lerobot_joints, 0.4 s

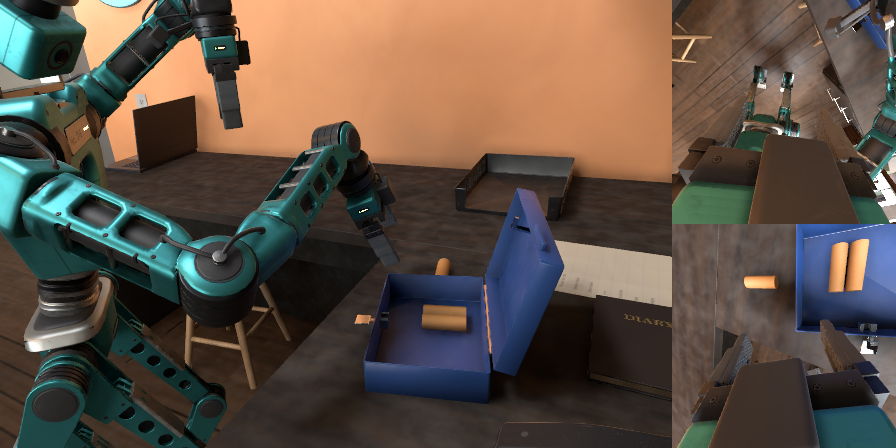R joints 59 32 -52 93 -130 87 -112, 575 -155 125, 42 12 -90, -33 -91 -27, 94. L joints 126 6 -90 89 -55 95 -96, 343 -52 355, 0 0 -100, 0 -100 0, 94. Torso joints 148. Camera 303 -873 484, 22 89 -39, 96 -27 -8
{"right_j1.pos": 58.7, "right_j2.pos": 31.7, "right_j3.pos": -51.8, "right_j4.pos": 92.7, "right_j5.pos": -130.2, "right_j6.pos": 87.3, "right_j7.pos": -111.9, "right_grip.pos": 100, "left_j1.pos": 125.7, "left_j2.pos": 6.0, "left_j3.pos": -89.7, "left_j4.pos": 88.6, "left_j5.pos": -54.6, "left_j6.pos": 94.5, "left_j7.pos": -95.8, "left_grip.pos": 100, "t1.pos": 148.1}

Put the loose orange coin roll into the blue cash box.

{"right_j1.pos": 67.3, "right_j2.pos": 12.2, "right_j3.pos": -63.2, "right_j4.pos": 64.6, "right_j5.pos": -145.1, "right_j6.pos": 87.3, "right_j7.pos": -105.3, "right_grip.pos": 100, "left_j1.pos": 125.7, "left_j2.pos": 6.0, "left_j3.pos": -89.7, "left_j4.pos": 88.6, "left_j5.pos": -54.5, "left_j6.pos": 94.5, "left_j7.pos": -95.8, "left_grip.pos": 100, "t1.pos": 148.1}
